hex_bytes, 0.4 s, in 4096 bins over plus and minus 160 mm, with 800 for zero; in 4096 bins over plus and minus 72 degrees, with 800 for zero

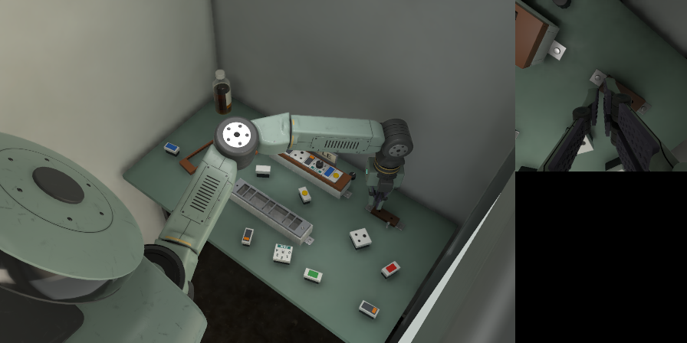R 298 1073 712, 0 100 0, 100 0 -7, 6. Base. Camera 1130, -1 80 60, 100 1 0

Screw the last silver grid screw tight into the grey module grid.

5A49867287FF80769ACFA800800800
